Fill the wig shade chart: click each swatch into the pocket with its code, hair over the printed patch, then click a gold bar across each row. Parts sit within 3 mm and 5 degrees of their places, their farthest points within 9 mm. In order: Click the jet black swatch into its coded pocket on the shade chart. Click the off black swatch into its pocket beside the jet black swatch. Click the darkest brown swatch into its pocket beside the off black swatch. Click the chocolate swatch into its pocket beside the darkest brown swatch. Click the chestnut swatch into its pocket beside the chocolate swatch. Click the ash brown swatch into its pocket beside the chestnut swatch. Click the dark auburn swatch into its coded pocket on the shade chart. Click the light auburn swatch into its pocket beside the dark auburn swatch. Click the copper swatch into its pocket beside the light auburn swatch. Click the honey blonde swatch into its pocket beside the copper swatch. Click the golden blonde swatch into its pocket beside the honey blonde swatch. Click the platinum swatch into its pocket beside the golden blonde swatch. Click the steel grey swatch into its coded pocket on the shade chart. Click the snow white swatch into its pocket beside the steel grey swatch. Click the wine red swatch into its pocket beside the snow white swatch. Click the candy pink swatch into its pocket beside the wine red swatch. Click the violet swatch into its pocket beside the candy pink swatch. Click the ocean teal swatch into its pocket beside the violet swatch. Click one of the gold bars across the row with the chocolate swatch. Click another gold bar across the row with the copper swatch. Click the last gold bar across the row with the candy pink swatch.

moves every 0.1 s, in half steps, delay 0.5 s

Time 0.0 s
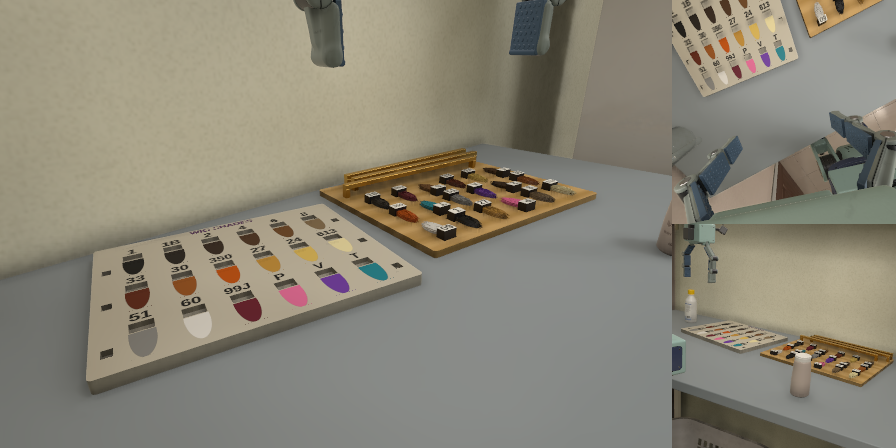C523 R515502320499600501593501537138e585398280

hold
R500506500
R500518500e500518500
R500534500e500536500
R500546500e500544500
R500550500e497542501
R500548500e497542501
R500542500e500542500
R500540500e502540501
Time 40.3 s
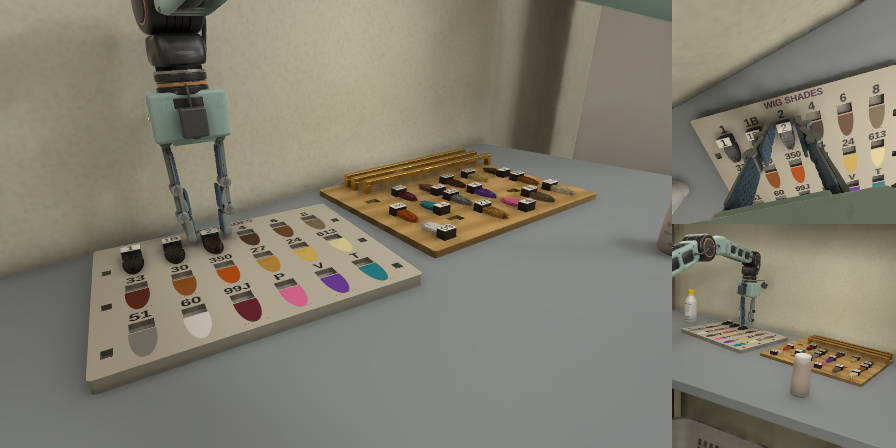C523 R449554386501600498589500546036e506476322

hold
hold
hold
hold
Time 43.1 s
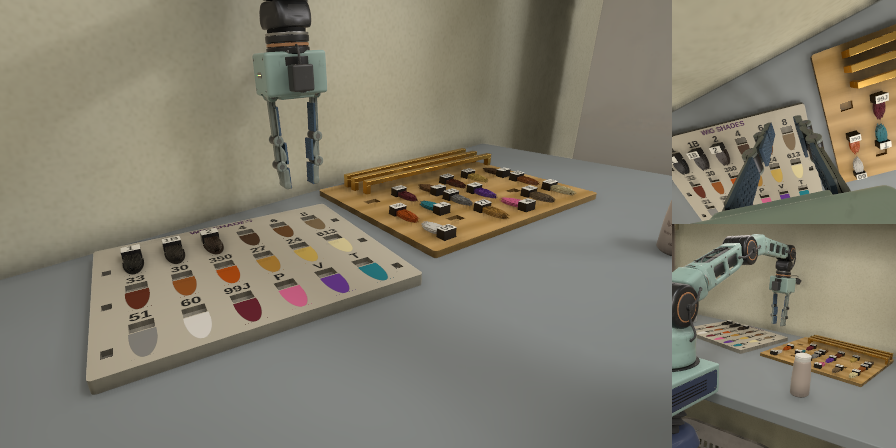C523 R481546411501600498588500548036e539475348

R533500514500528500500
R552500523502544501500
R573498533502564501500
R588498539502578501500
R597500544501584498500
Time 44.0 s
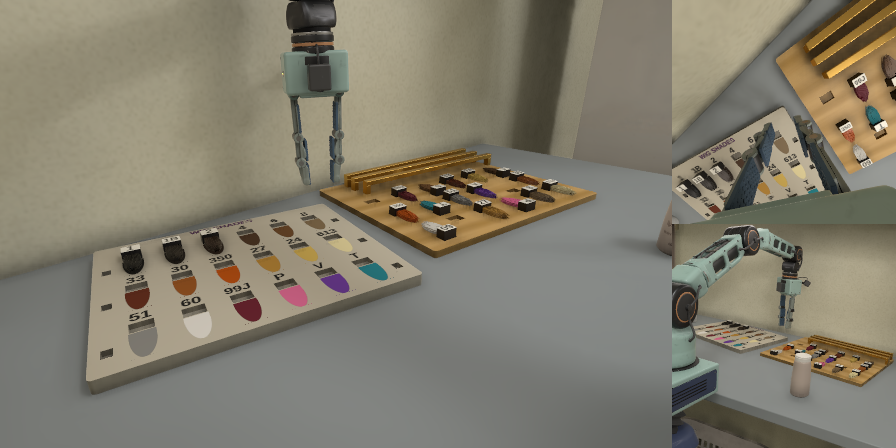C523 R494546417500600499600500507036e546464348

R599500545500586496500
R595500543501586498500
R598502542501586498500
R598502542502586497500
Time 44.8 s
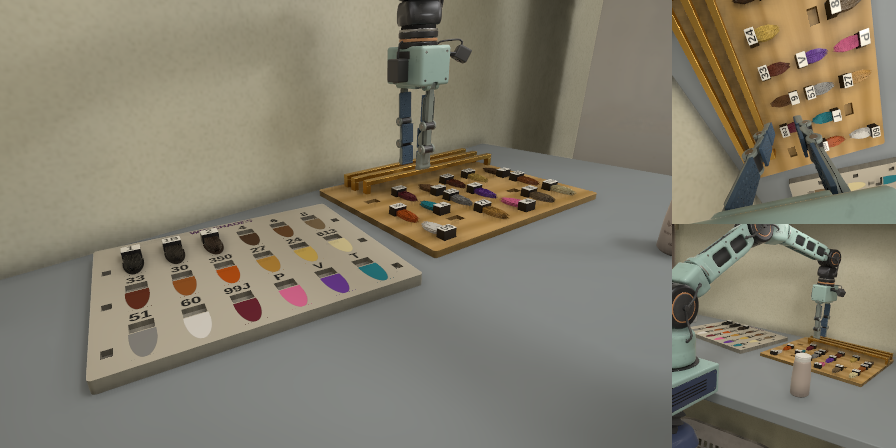C523 R537546436500600500534500406036e559460354

R592506541501582498500
R580512537499570497500
R562520529499554497500
R537524516501534498500
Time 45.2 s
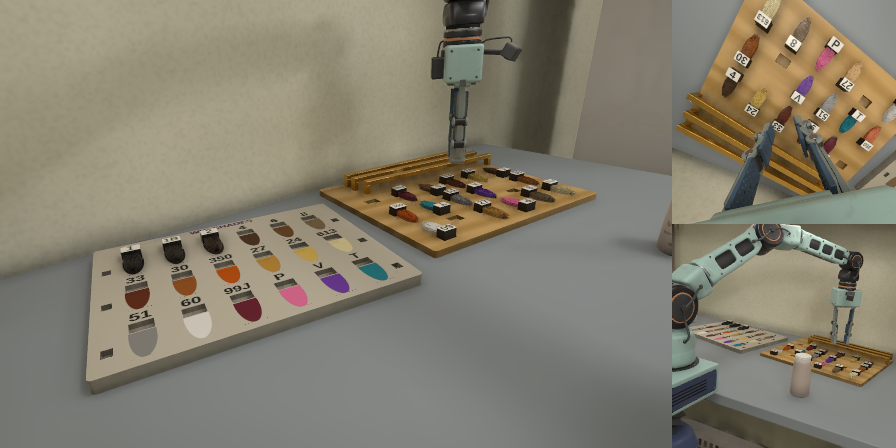C523 R561546447502600499461500408036e566466361

R520524509501520498500
R507518504
R502514501
R500508500
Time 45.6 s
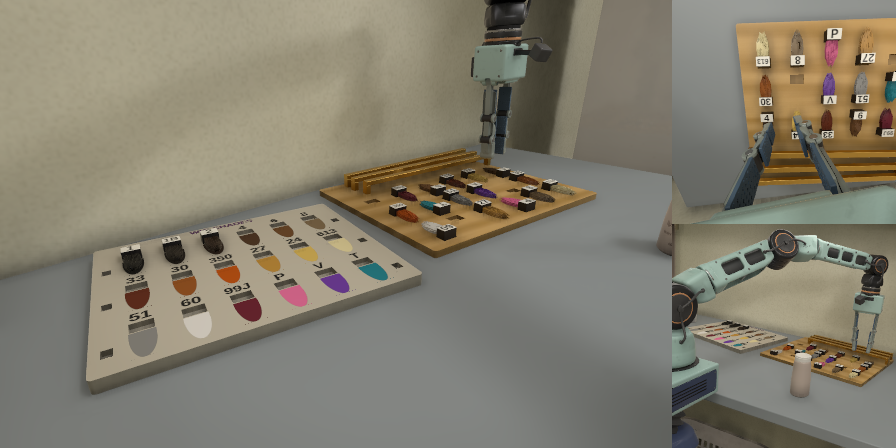C523 R577548454502600497423500436036e577476369

R500504500
hold
hold
hold
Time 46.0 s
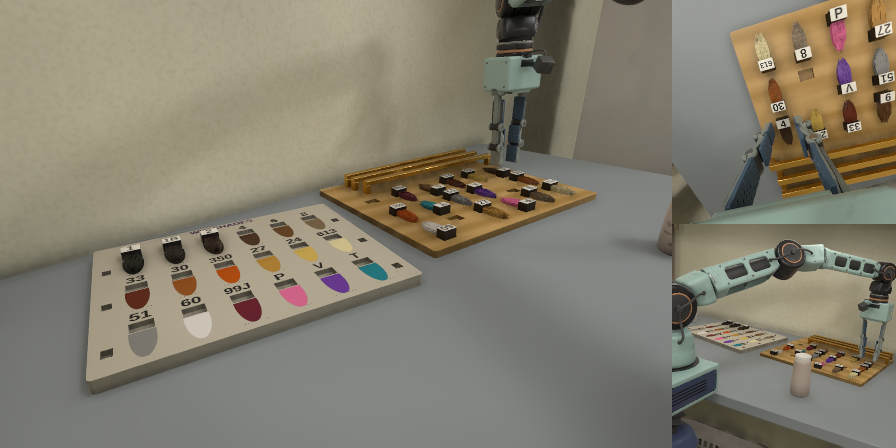C523 R581553456502600497415500447036e578478370

hold
hold
R500506500
R502512501
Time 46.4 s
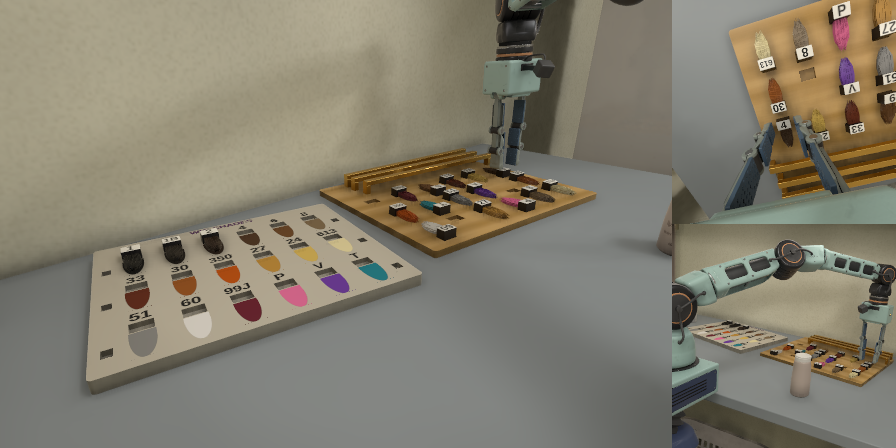C523 R581554456502600497415501447036e578478370

R501516503
R500514500
R500510500
R500506500500500500464
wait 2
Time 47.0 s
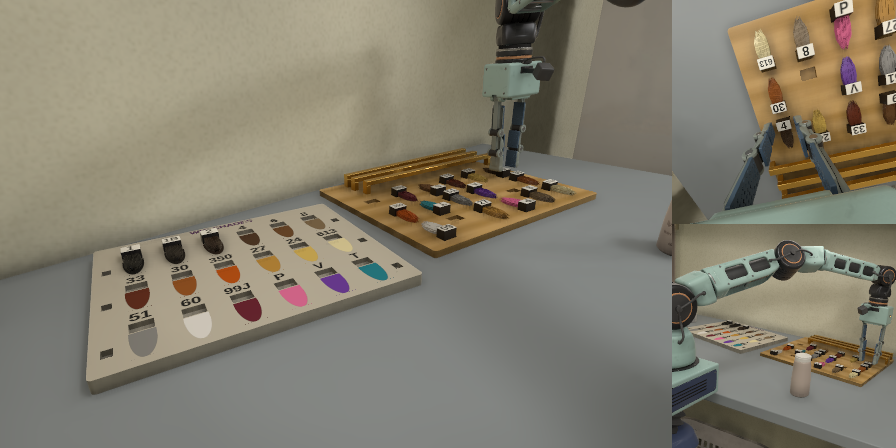C523 R582556456503600497415501447036e578479371

hold
hold
hold
R500498500
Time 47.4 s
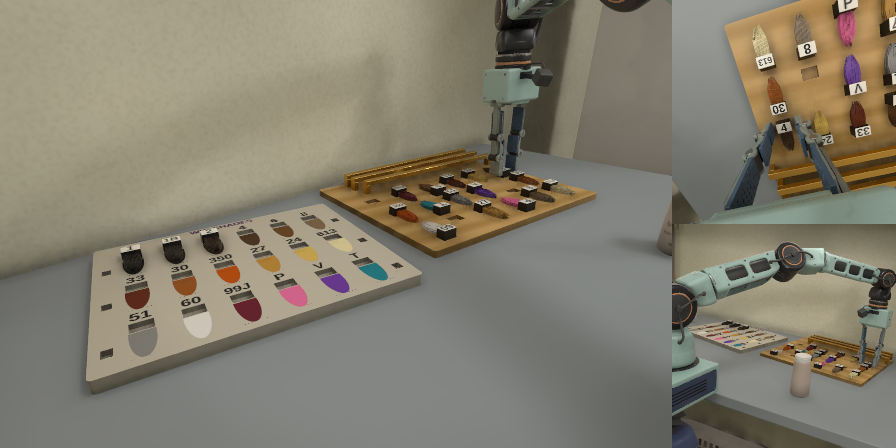C523 R582557456503600497415500447028e578480371

R500488500
R498476499
R492466498500496500500
R484462496500490500500
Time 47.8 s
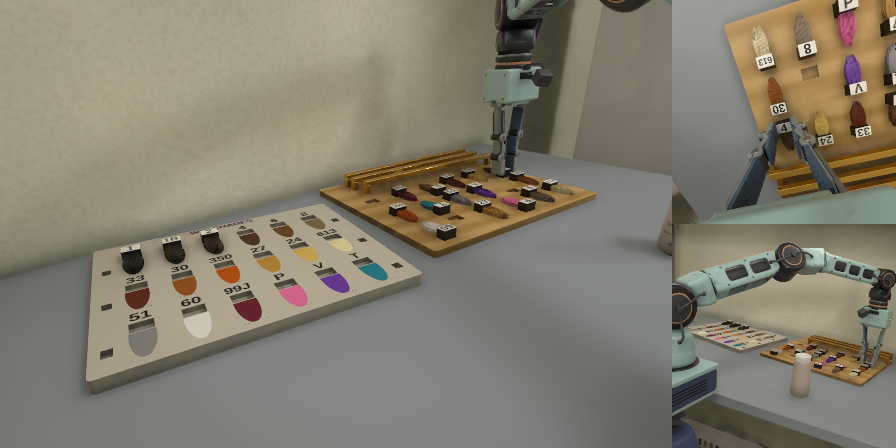C523 R582557456503600497415500447023e578480371

R464464491500478500500
R444472484500464500500
R419484477500448500500
R400492473499434502500
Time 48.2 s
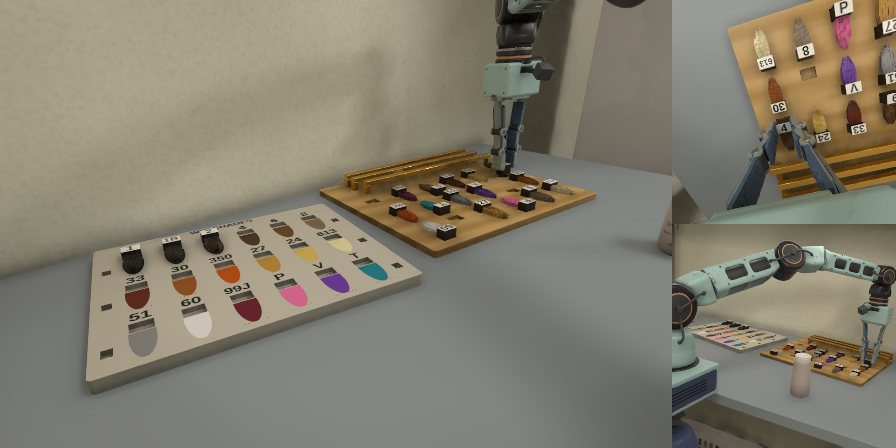C523 R581553456502600497416500446023e578478370

R392496468500430500500
R393498466500430500500
R395500463499430502500
R396500464498430503500
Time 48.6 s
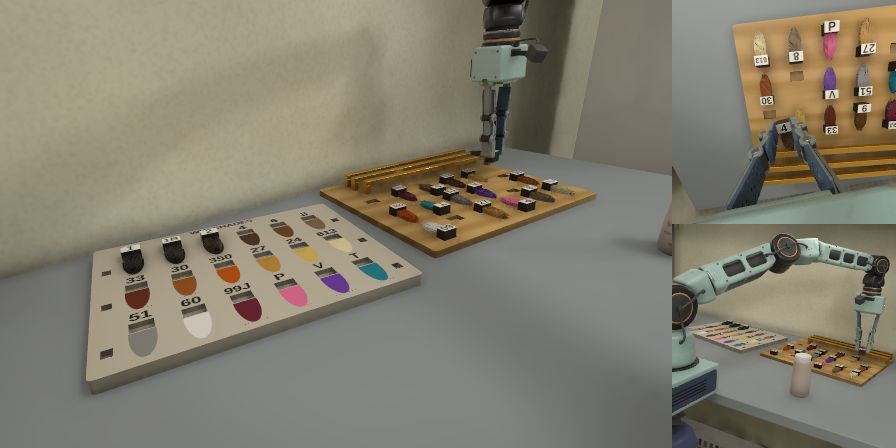C523 R566547452503600498438501422023e572473366

R398500460499430502500
R398500457499428502500
R401500455499430502500
R402500453501430503500e459492467
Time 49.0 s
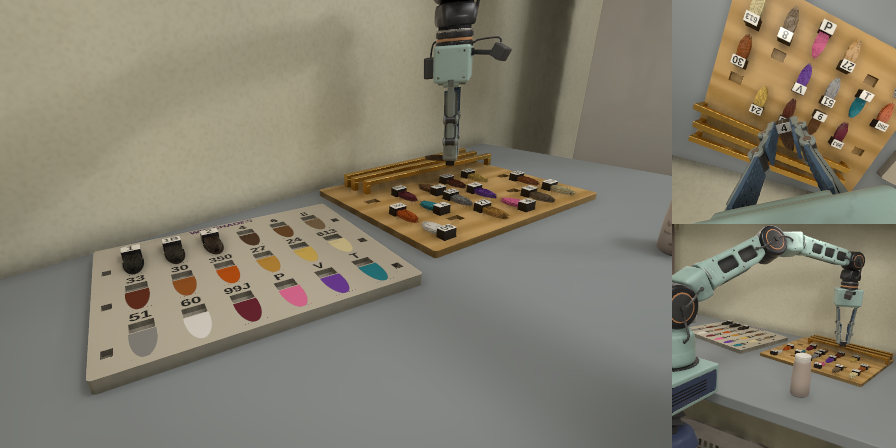C523 R546546445504600500480501402023e561468360

R404500450501430503500
R405500445499430502500
R407500442499430502500
R409500441500430500500
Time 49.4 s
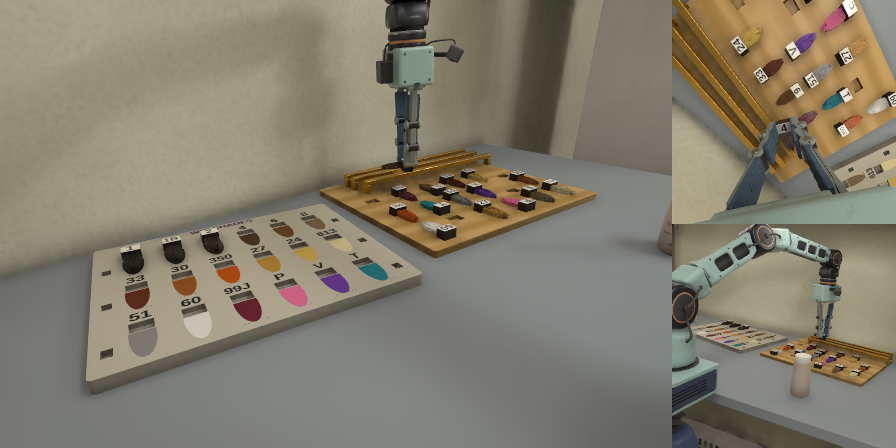C523 R524546436503600501534500406023e553466354

R410498439500430500500
R410500437497430501500
R412500433497430501500
R414502430499430502500
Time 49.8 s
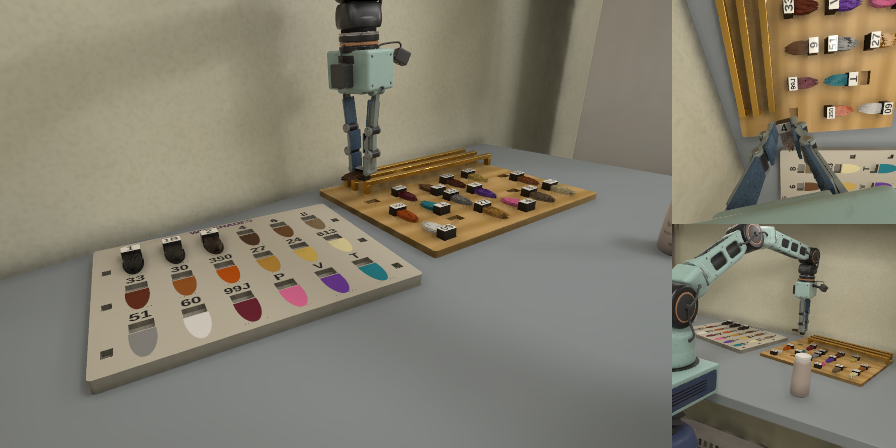C523 R503546424501600502577501436023e545465347

R415502428499430502500
R418506430499432502500
R432514442499444502500
R447520456500456500500
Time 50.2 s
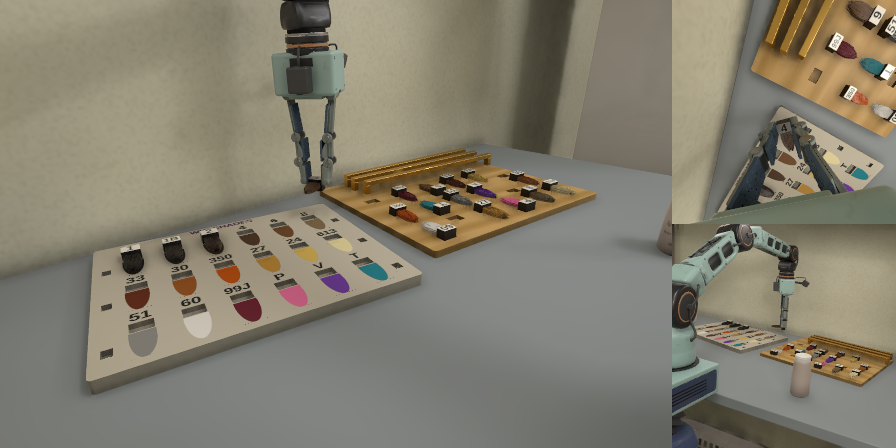C523 R483546411500600502599500484023e538467342

R466524471500472500500
R482526483499484502500
R494520494499494502500
R498514499
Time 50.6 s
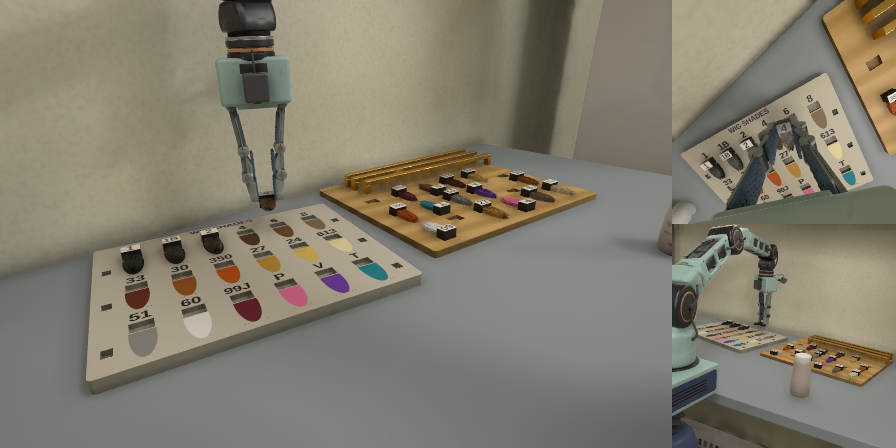C523 R464548395499600502593500536023e532470337

R500508500
R500504500
hold
hold
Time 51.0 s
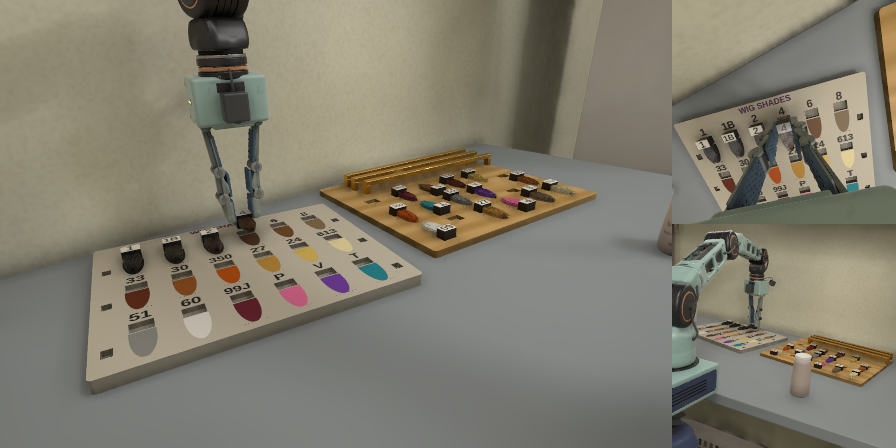C523 R461553391498600502589501546023e529473335

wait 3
R502500501
R502502504
R502502504
R502504501
R501512498
R500516500
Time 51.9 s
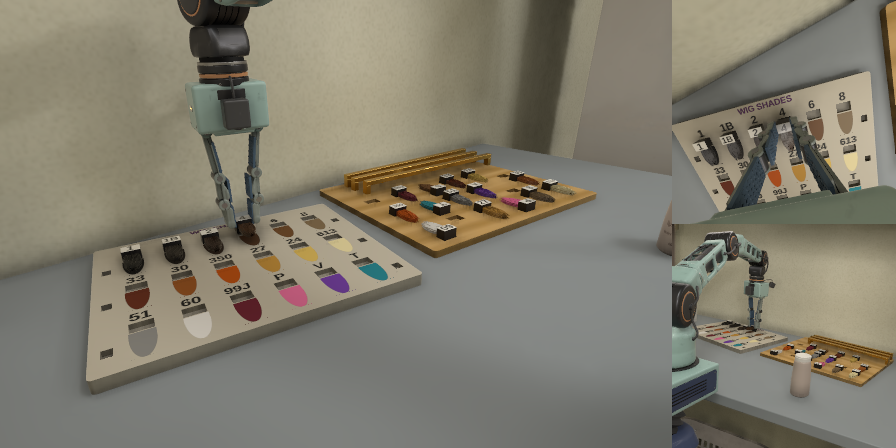C523 R461554391498600501589501546023e529473336

R500514500
hold
hold
R501524498
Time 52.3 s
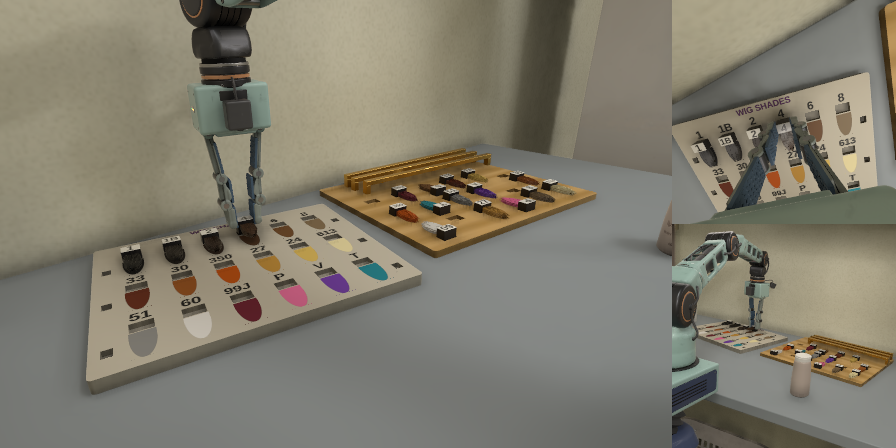C523 R461555392498600501589501546023e529474336

R503540499
R503550499499500497500
R503552499
R503542499
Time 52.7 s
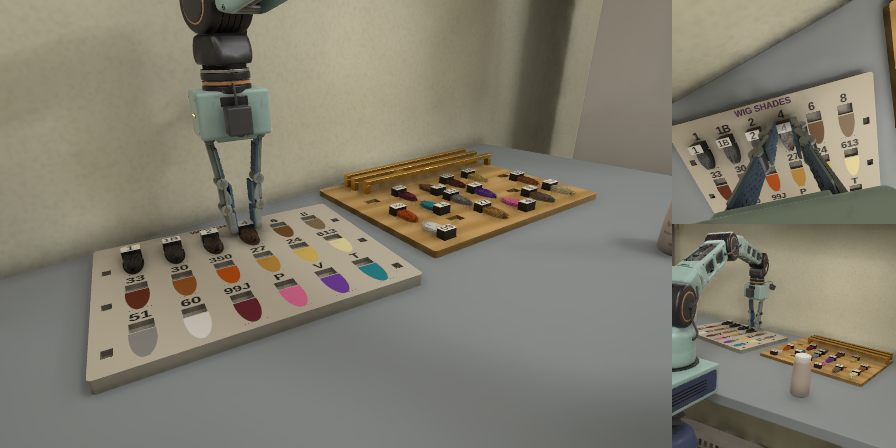C523 R461556392498600502589501546023e529474336

R503526499
R502512501
R502502501
R502500501
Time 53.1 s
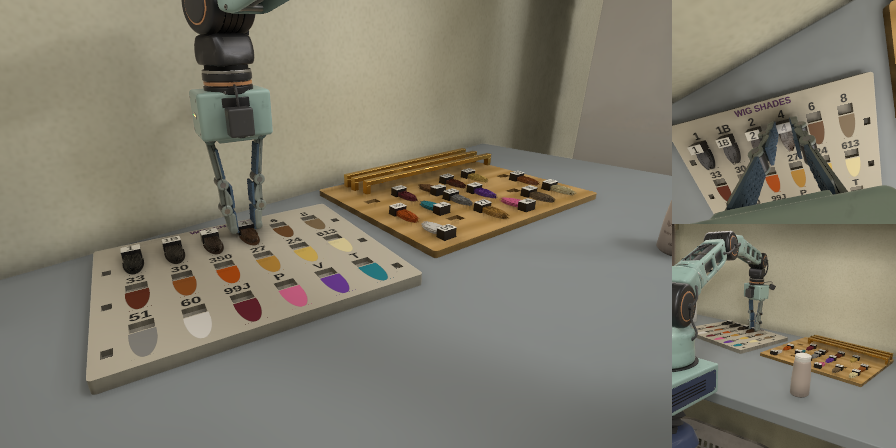C523 R461556392497600503589501546023e529474336

hold
hold
R502498501
R500496500
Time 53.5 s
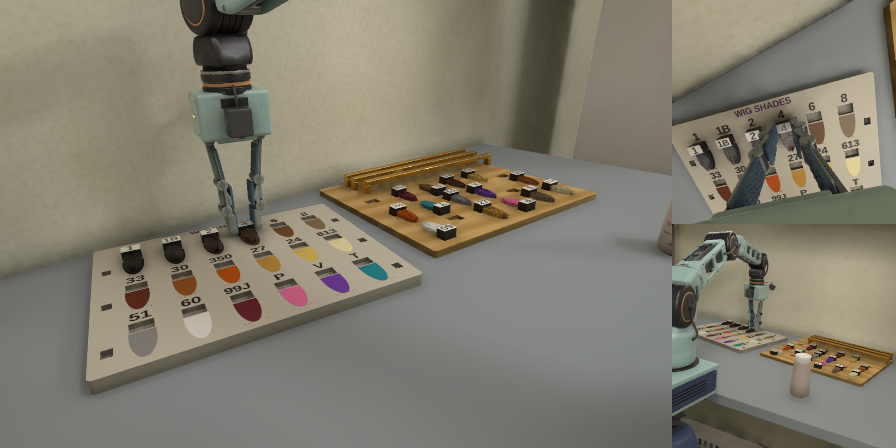C523 R461556392498600502589501546023e529474336

hold
hold
R500500500500500500500
hold
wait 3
